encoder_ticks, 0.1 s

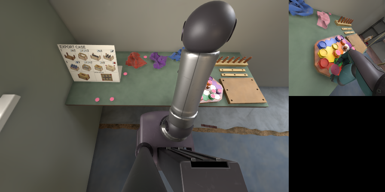R joints -5 28 -31 137 42 -13 -3, 366 -189 128, -1 1 -100, 50 -87 -1, 21, tips 15 21 124, 15 69 125, 7 44 67, -10 41 59, -22 40 53. Torso joints 705. Base. Camera 1 154 797, 41 0 -91, 0 -100 0
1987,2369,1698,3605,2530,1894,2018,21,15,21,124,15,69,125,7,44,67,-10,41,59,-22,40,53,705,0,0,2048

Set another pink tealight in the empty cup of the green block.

2195,2424,1783,3524,2409,1892,2069,6,15,27,124,16,63,124,7,44,66,-10,41,59,-21,40,53,705,0,0,2048
